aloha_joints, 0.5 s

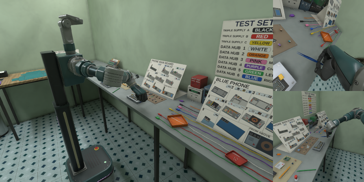R joints 90 81 -111 129 -137 97 -57, 394 -385 54, 1 -6 -100, 33 -94 6, 0, tips 17 38 106, 19 52 108, 6 44 71, -10 41 63, -21 40 57. Torso joints 693. Base. Camera -192 -1189 565, 51 76 -39, 82 -58 -5
[1.575, 1.419, -1.939, 2.256, -2.399, 1.687, -0.987, 0.00, 0.017, 0.038, 0.106, 0.019, 0.052, 0.108, 0.006, 0.044, 0.071, -0.010, 0.041, 0.063, -0.021, 0.040, 0.057, 0.693, 0.000, 0.000, 0.000]

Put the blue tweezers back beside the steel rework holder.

[1.646, 1.336, -2.099, 2.258, -2.414, 1.643, -0.822, 0.00, 0.018, 0.040, 0.105, 0.019, 0.050, 0.107, 0.006, 0.044, 0.071, -0.010, 0.041, 0.063, -0.021, 0.040, 0.057, 0.693, 0.000, 0.000, 0.000]
